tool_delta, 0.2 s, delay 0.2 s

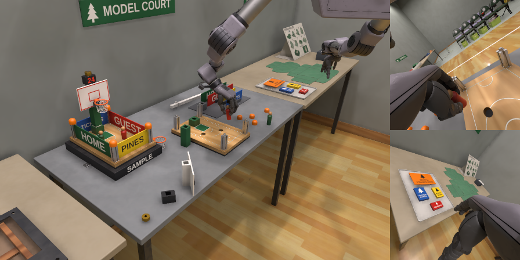R 792 573 1730, 0 100 0, 15 0 99, 96, tips 15 -12 123, 26 105 124, 5 106 125, -16 106 122, -40 102 103. L 170 641 1325, 15 98 -10, -84 19 50, 17, tips 15 -30 124, 22 -61 126, 5 -62 125, -12 -42 57, -28 -39 51. Base. Camera 753, 0 49 87, 100 -1 0

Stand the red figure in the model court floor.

R500500500500500500500 L534526524504502516485t502484495i499510497m500508497r500501500l500500500 B500500500
